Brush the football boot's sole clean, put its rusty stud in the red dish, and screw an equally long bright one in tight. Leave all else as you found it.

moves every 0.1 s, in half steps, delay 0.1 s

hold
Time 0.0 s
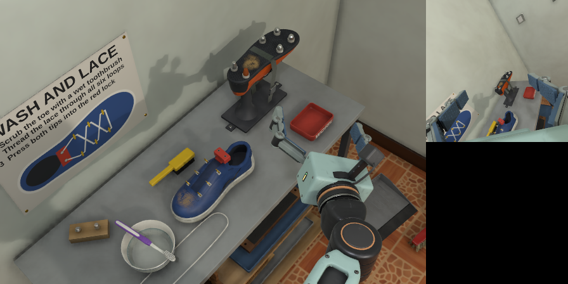C552 R540668392496518598594533498138e494646251

Re492500504
Re482500513
hold
hold
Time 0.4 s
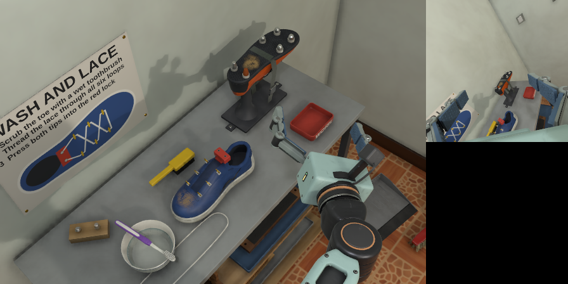C552 R540669392496519598594533497138e492646252

hold
hold
B500496500
B501491500
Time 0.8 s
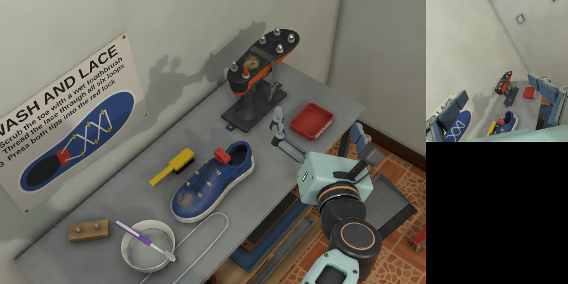C552 R540668392496518598594533498138e492646252

B502485500
B503480500
B503476500
B503472500
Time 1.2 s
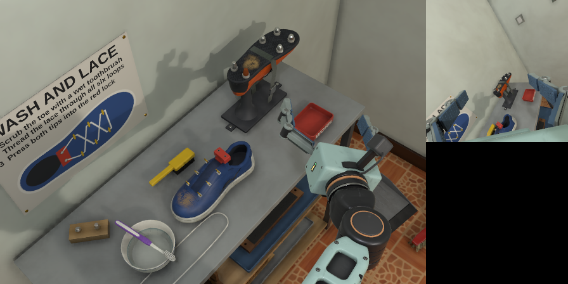C552 R545669398496519598594533497138e496646257

B504468500
B504467500
B504465500
B504465500
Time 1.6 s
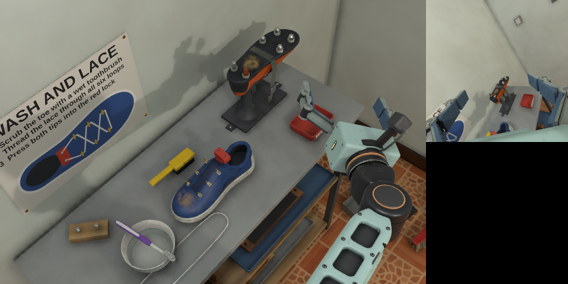C552 R554669408496519598594533497138e505646267

B504465500
B504466500
B504468500
B504471500
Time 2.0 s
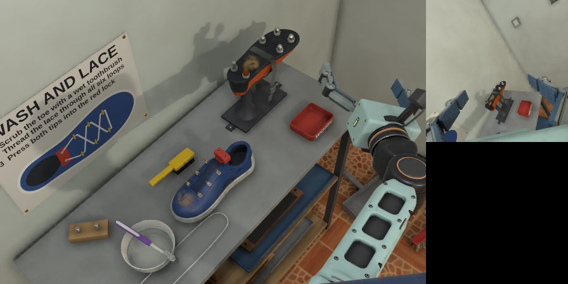C552 R565669420496519598594533497138e515646279

B503474500
B502478500
B502483500
B502489500
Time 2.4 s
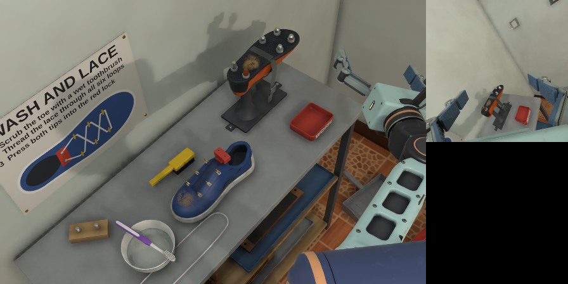C552 R572669428496519598594533498138e523646287

B501494500
hold
hold
hold
